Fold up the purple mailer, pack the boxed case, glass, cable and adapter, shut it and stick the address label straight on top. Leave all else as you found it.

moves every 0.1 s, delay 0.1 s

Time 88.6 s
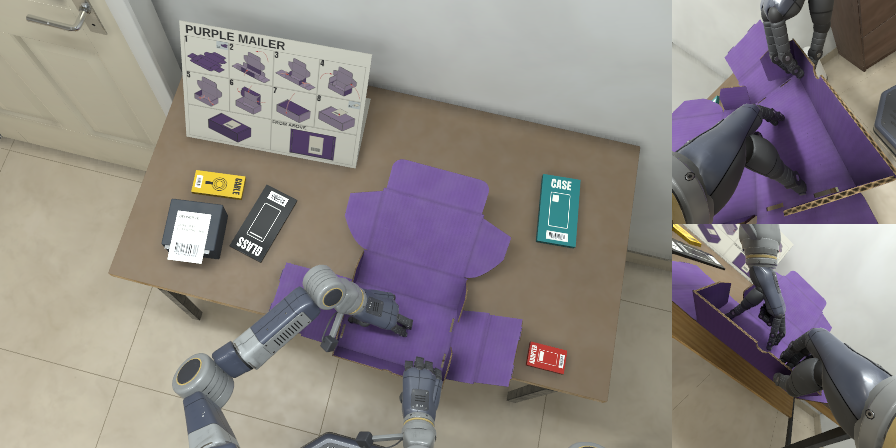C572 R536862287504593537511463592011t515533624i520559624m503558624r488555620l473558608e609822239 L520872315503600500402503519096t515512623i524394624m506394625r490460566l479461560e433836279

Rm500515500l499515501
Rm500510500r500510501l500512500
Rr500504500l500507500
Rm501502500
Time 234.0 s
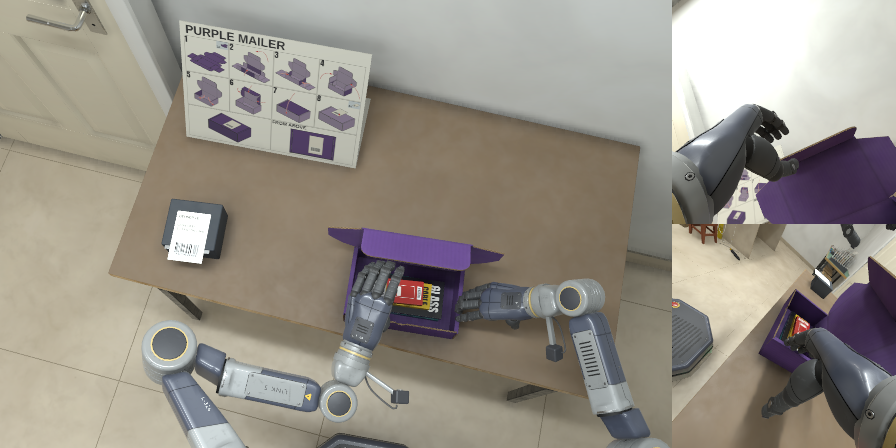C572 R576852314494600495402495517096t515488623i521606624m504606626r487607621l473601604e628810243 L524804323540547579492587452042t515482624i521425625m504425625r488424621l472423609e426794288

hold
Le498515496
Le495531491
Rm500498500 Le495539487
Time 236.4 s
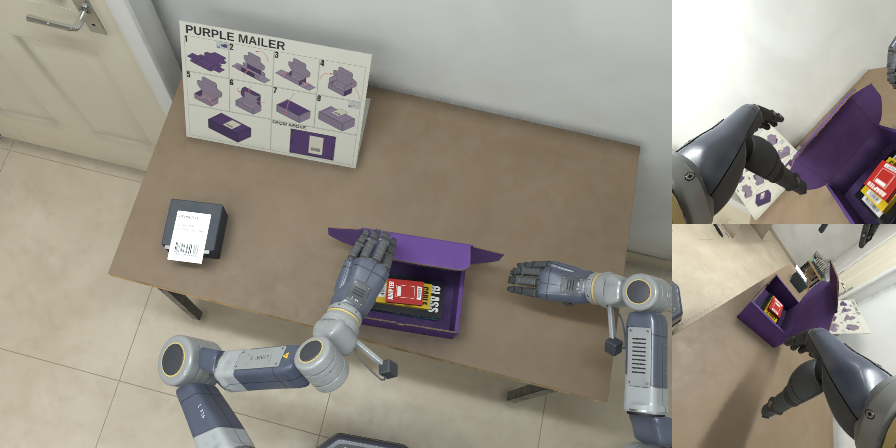C572 R602841328492597524402488517096t515488623i521606624m504606626r487607621l473601604e631806240 L513797328511585552452550428096t515512623i521395624m504394625r488394622l472396602e430812286

R505499519516502501500 L469509515495514509500
R502499509508501500500 L468512516496515508500
L467515517497516507500e479506480
R499500499501500500500e501497500 L467518517498517506500
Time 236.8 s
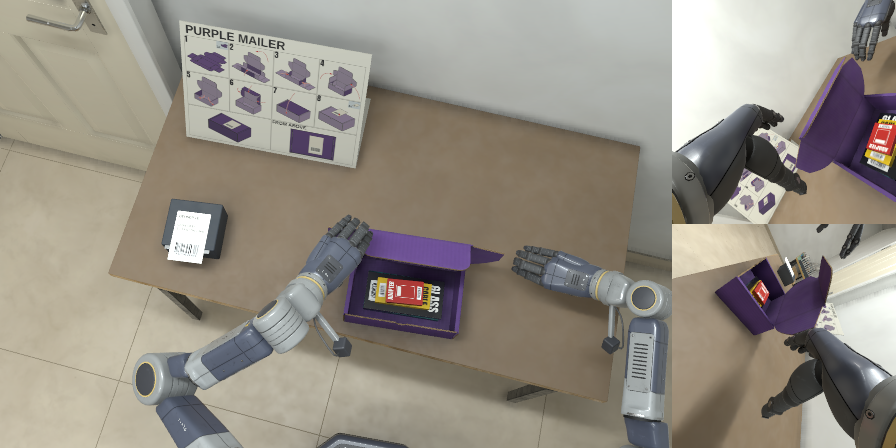C572 R604840337492590544403483516096t515488623i521606624m504606626r487607621l473601604e630811239 L500801335507590542431535436096t515513623i521395624m504394625r488393622l472395602e419812278

Re501497500 L468520516500517505500
L470521516501517505500
L472523516501518505500
L474525516501518504500
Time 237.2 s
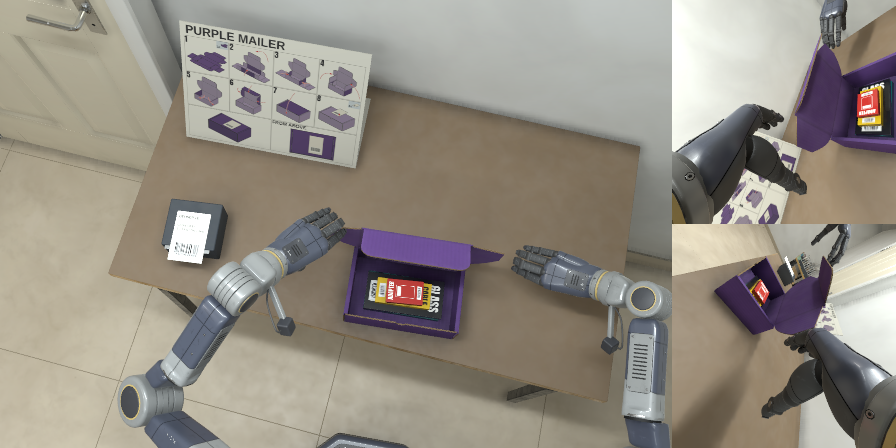C572 R604840337492589545403483516096t515488623i521606624m504606626r487607621l473601604e631811238 L486810343510592539415528456096t515513623i521395624m504394625r488393622l472395602e413816270

L477526516502517504500
R500499499 L480528515503517504500
L483529515504518503500
L485530515504518503500
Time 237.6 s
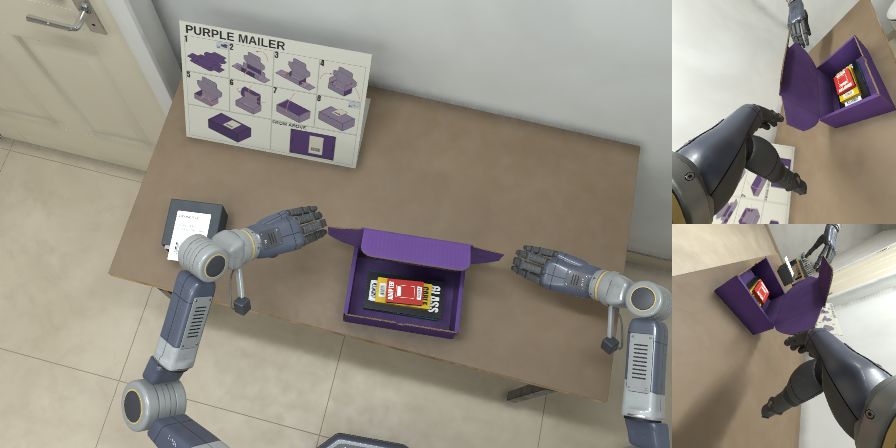C572 R604840337492589544403483516096t515488623i521606624m504606626r487607621l473601604e631811238 L475822350515591537405523481096t515513623i521395624m504394625r488393622l472395602e414819269

L489531515505517503500
L494532515505517504500
L498528512505514503500e510495513
L500514506503507502500
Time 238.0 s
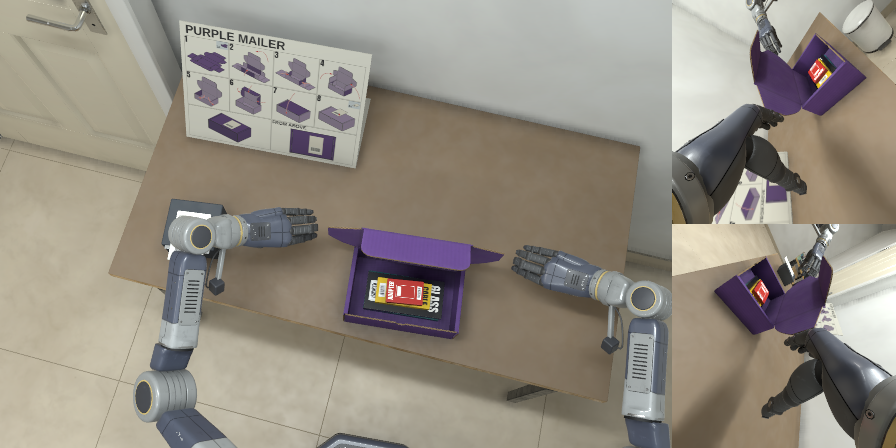C572 R604840337492589544403483516096t515488623i521606624m504606626r487607621l473601604e631811238 L471837357521590538402519509096t515513623i521395624m504394625r488393622l472395602e419820274

L500502500501502501500
hold
L499499499
hold
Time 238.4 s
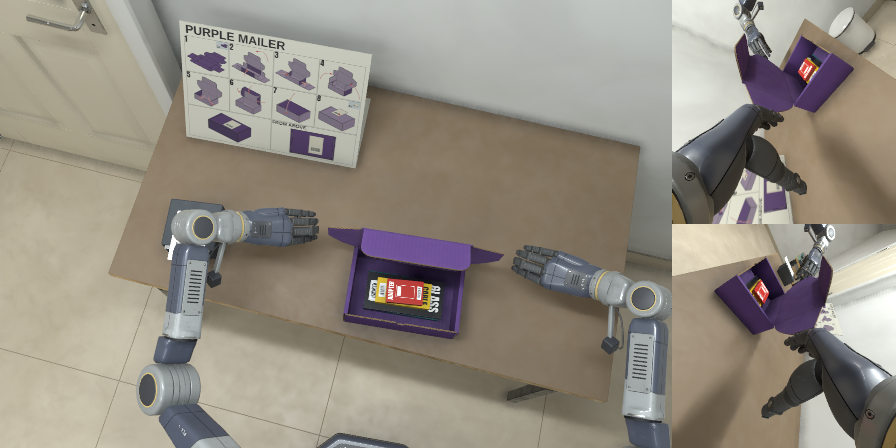C572 R604840337492589544403483516096t515488623i521606624m504606626r487607621l473601604e631811238 L471840359523589539403518517096t515512623i521395624m504394625r488393622l472395602e420819275

hold
hold
hold
R499500498
R498500499
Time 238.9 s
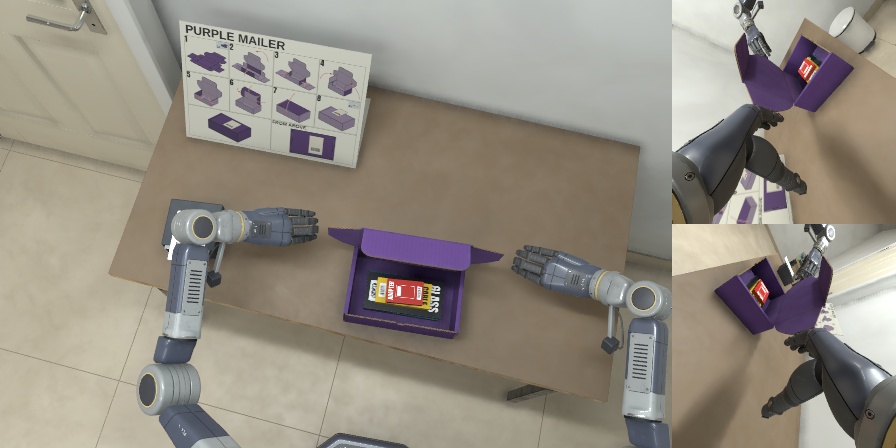C572 R604840337492589544403483516096t515488623i521606624m504606626r487607621l473601604e631811238 L471840359523589539403518516096t515512623i521395624m504394625r488393622l472395602e420819275

hold
R499499499
hold
hold
Re496506504
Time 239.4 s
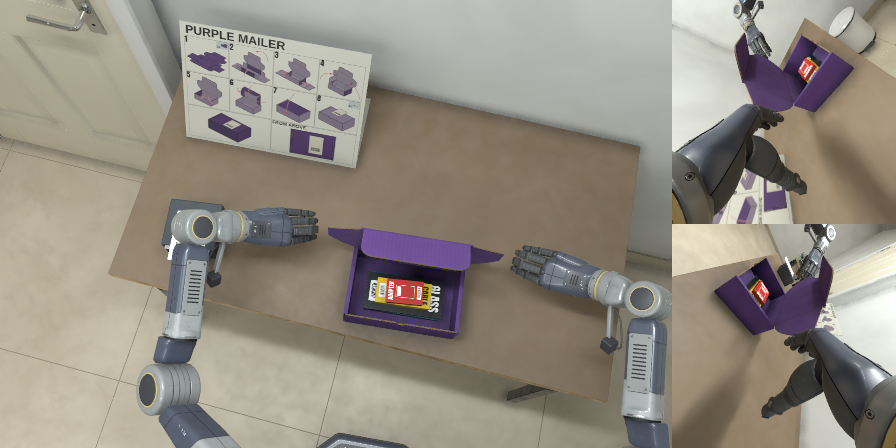C572 R604840337492589544403483516096t515488623i521606624m504606626r487607621l473601604e631811238 L471840359523589539403517516096t515512623i521395624m504394625r488393622l472395602e420819275

Re491514506
Re489515508
Re489514508
Re488514508
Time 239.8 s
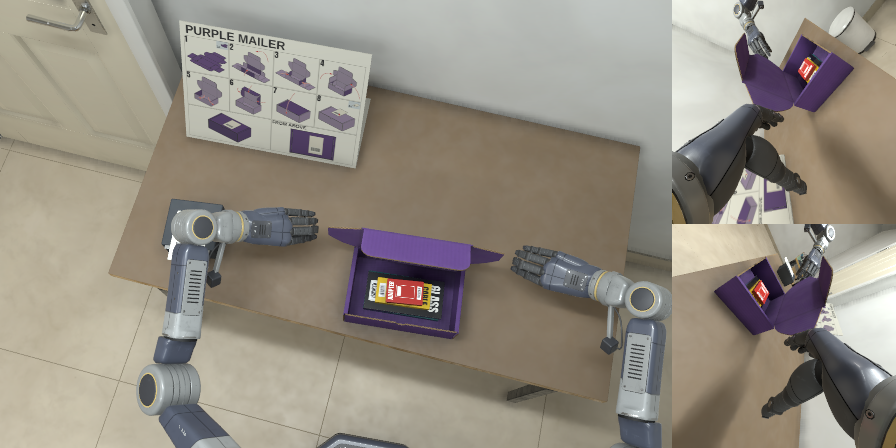C572 R604840337492589544403483516096t515488623i521606624m504606626r487607621l473601604e628816240 L471840359523589539403517516096t515512623i521395624m504394625r488393622l472395602e420819275

Re489511508
hold
hold
hold
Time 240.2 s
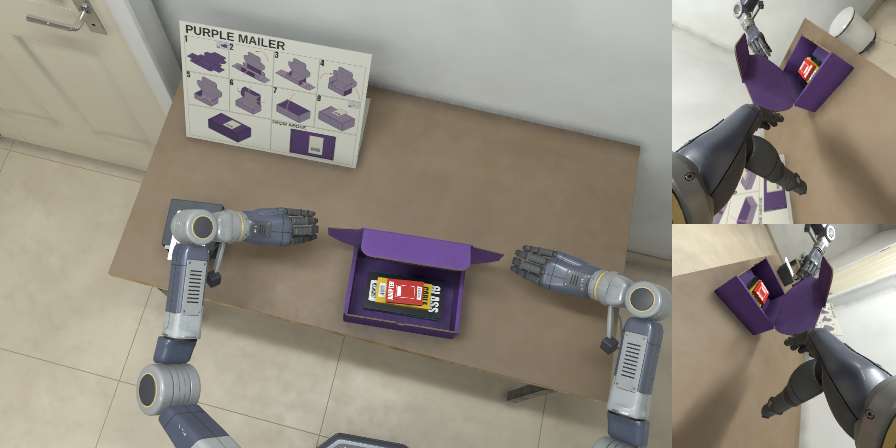C572 R604840337492589544403483516096t515488623i521606624m504606626r487607621l473601604e624820242 L470840359523589539403517516096t515512623i521395624m504394625r488393622l472395602e420819275

R489499503 L511499500
R480499505 L520499500
R482500500 L515500496
R489500492 L507500489
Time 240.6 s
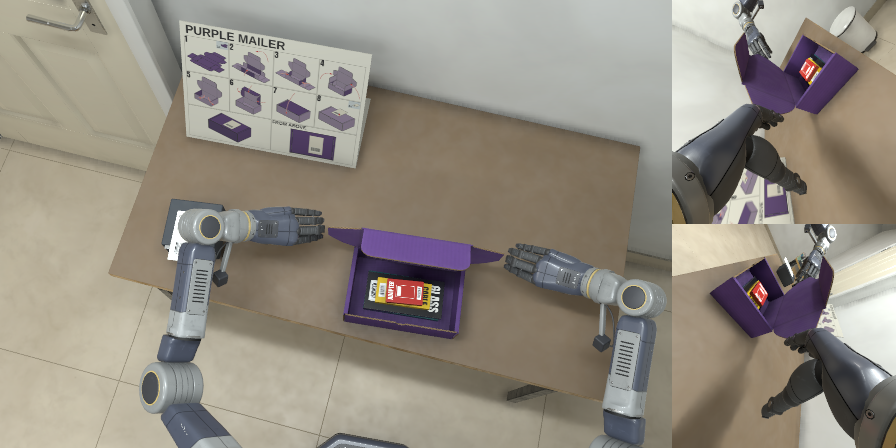C572 R599840338492589544403483516096t515488623i521606624m504606626r487607621l473601604e623821243 L475840360523589539403517516096t515513623i521395624m504394625r488393622l472395602e422819276

R491500484 L503500482m501498500
R489502479m501504499 L503502476
R484503477m501507498 L507503472500501500500m501494499
R478504476m501509498e499514483 L512504470m501492499
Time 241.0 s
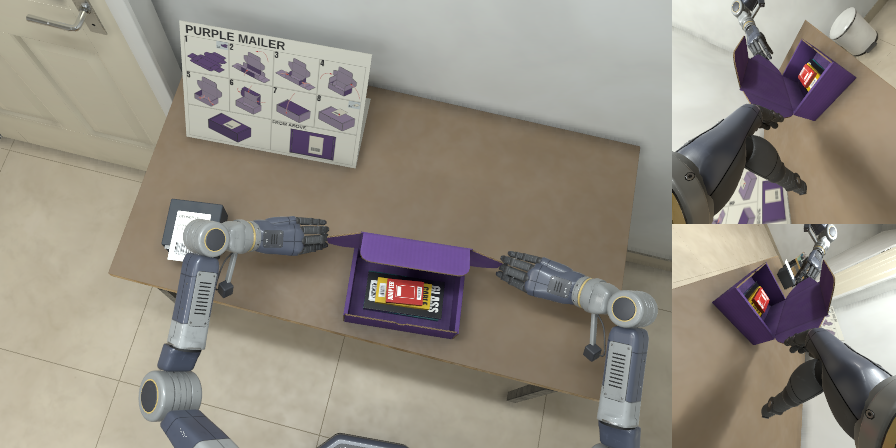C572 R595840333492589545403483517096t515488623i521606624m503600627r487607621l473601604e622826238 L476841353523589539403518516096t515512623i521395624m503399626r488393622l472395602e420824271

R473504480m501511498 L517503472m501492498e497512487
R471503485499500500500m500508498 L521502476e499509490
R470502489499504500500m500507498r501501500 L523501480500496501500i500498499e502509492
R472501492500508499500 L523501483500491501500e503511491
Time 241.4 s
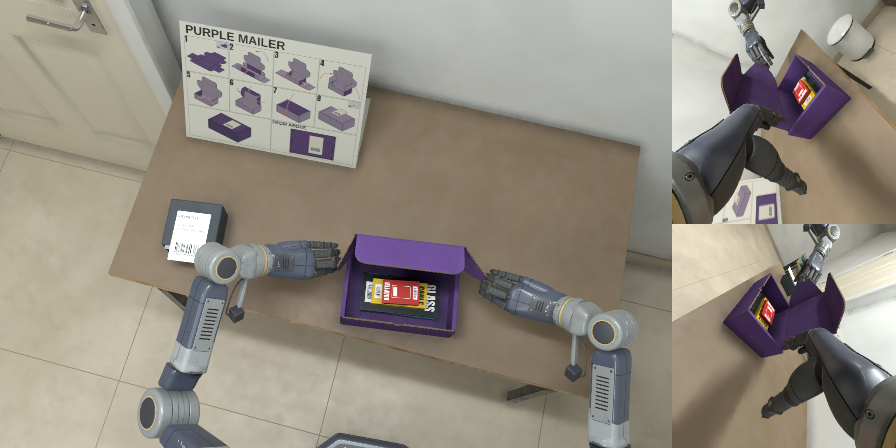C572 R585842324492589544403482517096t515488623i521606624m505607625r487606622l473602604e621832231 L483842342523589539403518516096t515512623i521395625m504393625r488393622l472395602e419830265

R475500493500512499500 L521500484500488500500e503511490
R477499494500514500500m499501500r502501500 L519499486500486500500
R486499496500509501500m499500501 L511499491500491500500i500497499
R496499498500503500500m499499501
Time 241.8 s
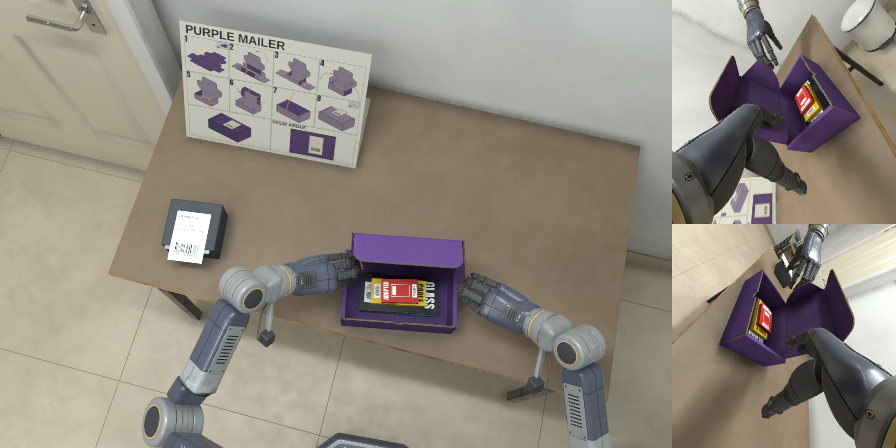C572 R574842321500589545407483534096t515488623i521606624m505610624r487606622l473602604e618836228 L493842335515589543401517499096t515512623i521398625m504392625r488394622l472395602e420834260

Rm499498501 L500500500m500499500r500499500
L500500500500500500500
Rm499497501r500502499
R501500501500499500500t500503501i500496501m499493500r500497499l500495502 L497499500t500496501i500504500m500506500r500504500l500503502
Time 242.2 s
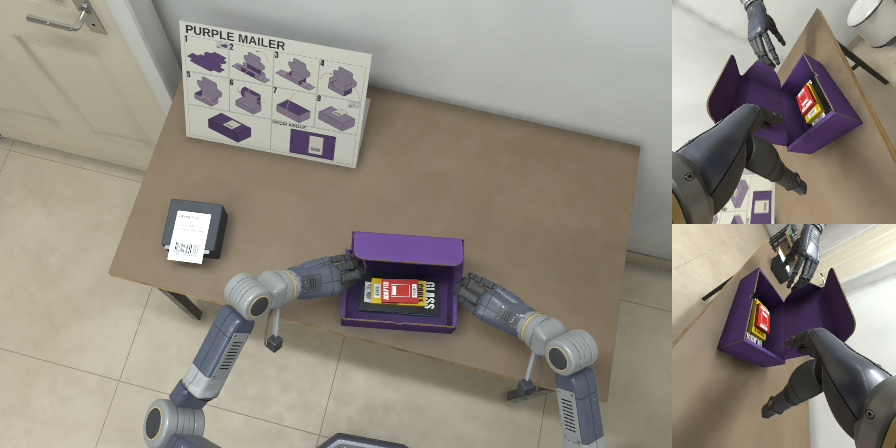C572 R573842321501589545408483537096t515488623i521606624m504609625r488606622l473602604e618837228 L493842335514589543402517496096t515512623i521396625m504391625r488394622l472395602e420835260

R509499507500493500500t500511501i500488501m500486500r500489499l500489505 L480496505500504500500t500488501i500512500m500514500r500512500l500509505
R517497514500486500500t500511501i500487501r499488500l500489505 L462494512500508500500t500488501i500510500
R520495518500483500500t500512500i500489500m501488500r499488500 L457495517500508500500t500487500i500507499m499513500r500511500l501509504
R521495519500484500500t500511500i500490500m500488500r500489500l499496501 L460496519t500489500i500508499m499512500r500511500l501510503e490485506
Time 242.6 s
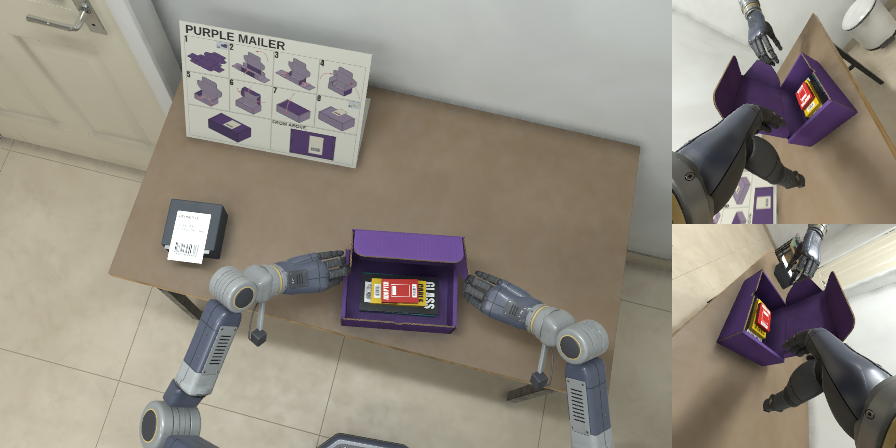C572 R577842324496589544405483526083t515497625i521594626m504596625r488596621l473591609e619834231 L485841337517589542402517502082t515502624i521407626m505403625r488404622l472402606e418833260

R527496519501489500500t500503500i500499500m500499500r500494500l499500500 L473497516498497498500t500491500i500504500m500503500r500507500l500507502
R530496518500494500500t501513500i500493500m500496500r500496500l500499500 L487496511496491497500t500496500m500502500r500501500l500505501
R522496513498503502500t501523498i500488499m500494499 L497497506495488497500t500495500i500503500m500502500r500502500
R511497508496511504500t502530496i499483499m500490499 L502497503494487496500t500484499i500509500m500506500
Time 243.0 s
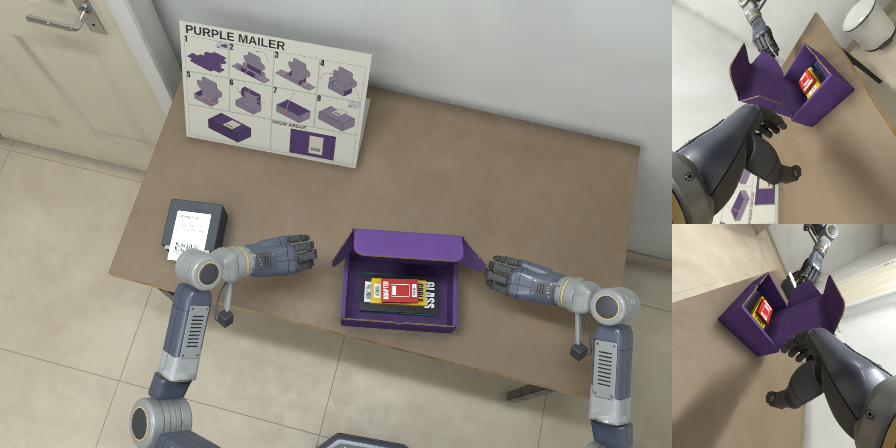C572 R588840333488590543402482509067t515506625i521588626m504589625r487587622l472588609e621824241 L473840344518590539402520499065t515491624i521412625m504411625r488413622l472412609e415829261

R503497505496513504500t500497500i500501500m500499500 L505496502494486496500t500497500i500501500m500501500
R499496503496512504500t499484501i500508500m500502501e502500497 L507495503494485496500t500504500i500499500m500501500
R497497502495513505500 L510494503494485495500i500497500
R496497503495514505500i500504500 L513493505494485495500
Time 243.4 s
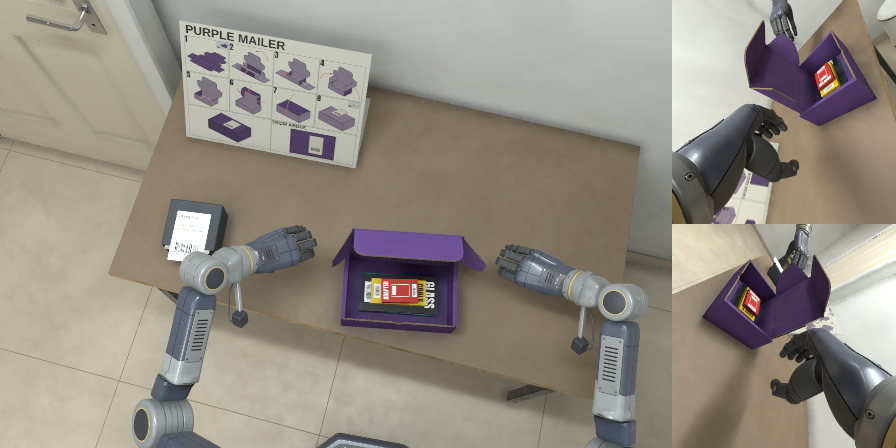C572 R590839337489591539406477527049t516518624i521580625m504584625r487585622l473587609e622824241 L474838346516592534406525476056t515486624i521416625m504415625r488414622l473413609e416830261

R494496503495514505500 L516491506494486496500
R493495504495514505500 L517490507494486496500e503493511
R491494505496514505500 L519489507494485496500e504491513
R488493506496513505500 L521488508494485495500e507491516
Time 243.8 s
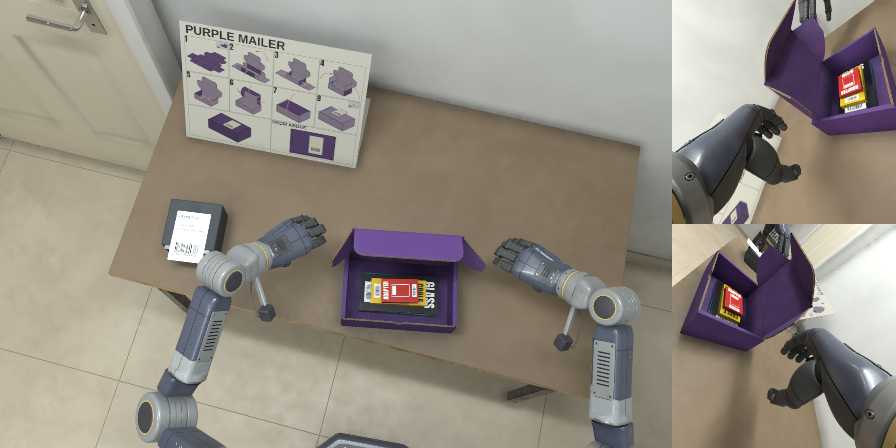C572 R588838338490594533417474548060t515510624i521585625m504585625r487585622l473587609e622825240 L481835349516594529416528453061t515491624i521415625m504415625r488414622l473413609e418829264

R485491509495514506500 L522487509494485495500
R481488513494516506500 L523488509494485496500
R477486515494516506500 L523487509494485496500
R475485516495516506500 L521488508494486495500
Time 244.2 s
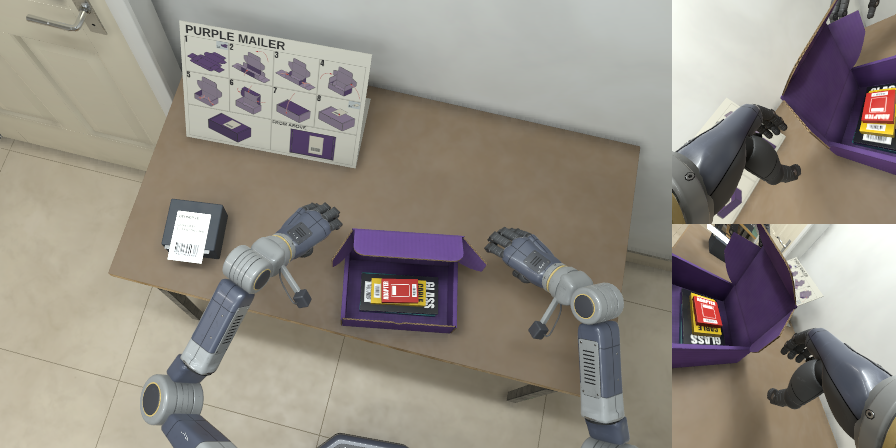C572 R581834343488595528432472568060t515509624i521585625m504585625r487585622l473587609e620824244 L491830353516596523432528432061t515491624i521415625m504415625r488414622l473413609e421825272

R473484516495515506500e494485521 L512492505497492497500
R474485515495514505500 L503497501
R484490509497509503500
hold
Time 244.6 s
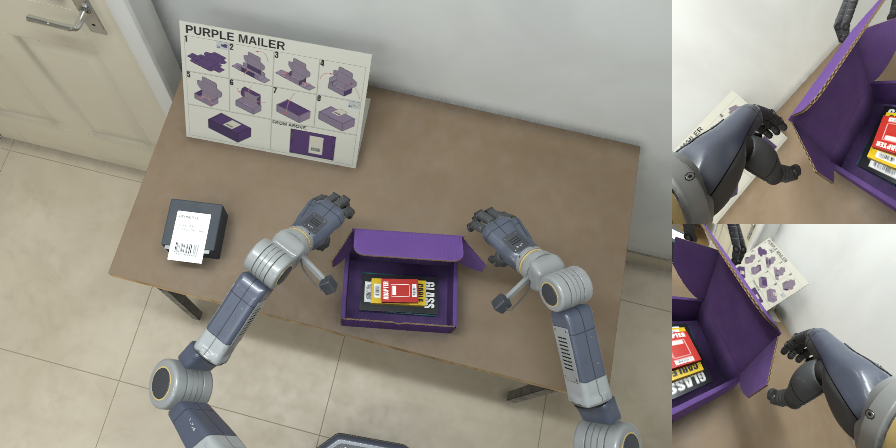C572 R570828350486596523452474584060t515509624i521585625m504585625r487585622l473587609e618818252 L497827356517596520442526423061t515491624i521415625m504415625r488414622l473413609e425822277

hold
hold
hold
R500499499 L500500499
